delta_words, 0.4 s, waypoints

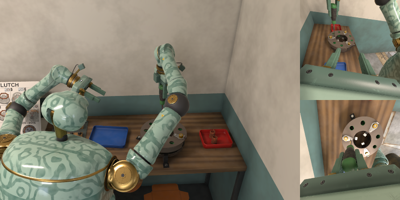R 74 718 1149, 1 100 1, 41 1 -91, 29. L -217 706 1100, 88 42 -23, -26 0 -97, 52. Base. Camera 991, 1 55 84, 100 -2 0

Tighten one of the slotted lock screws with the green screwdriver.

R right 2 down 2 near 1 tipaway 0 close 29 L right 1 away 1 B500500500
